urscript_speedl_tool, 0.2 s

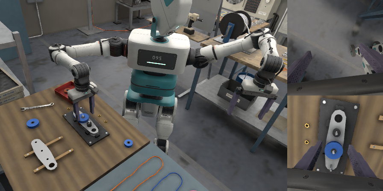R -226 754 786, 0 100 0, -72 0 -69, 70. L 518 604 703, 0 100 0, -99 0 11, 128. Base. Camera 845, 6 61 79, 100 -9 0

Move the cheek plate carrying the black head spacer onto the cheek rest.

speedl(in_tool([0.001, 0.001, 0.067, 0.00, 0.00, 0.00]), a=5) # right
rq_move(116) # right
speedl(in_tool([0.000, 0.000, 0.000, 0.00, 0.00, 0.00]), a=5) # left
rq_move(0) # left
set_base([0.000, 0.000, 0.00])
